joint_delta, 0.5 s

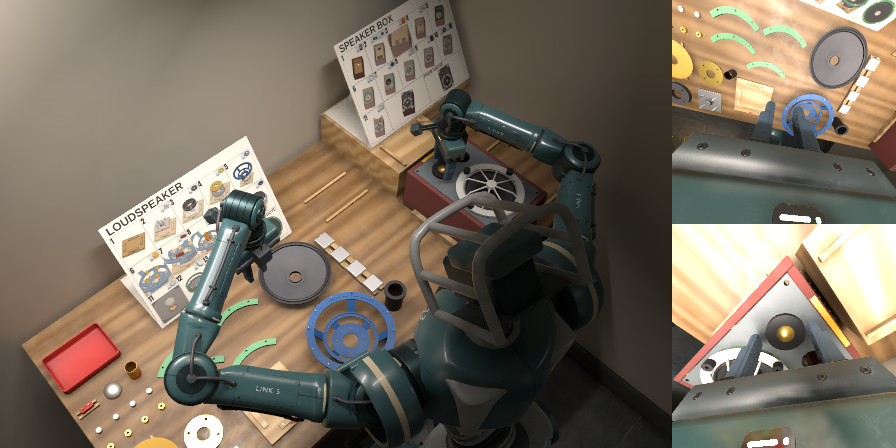R joints 91 52 -85 82 -90 96 -42, 525 -321 167, 0 1 -100, 95 -30 0, 66. L joints 115 57 -87 105 110 -109 -114, 409 271 311, 1 0 -100, 25 -97 0, 26. Torso joints 382. Base. Camera -270 497 1430, 50 -31 -81, -53 -85 0

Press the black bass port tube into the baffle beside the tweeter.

R522493499666533514519500 L501499501498501498500500 T499 B500500500
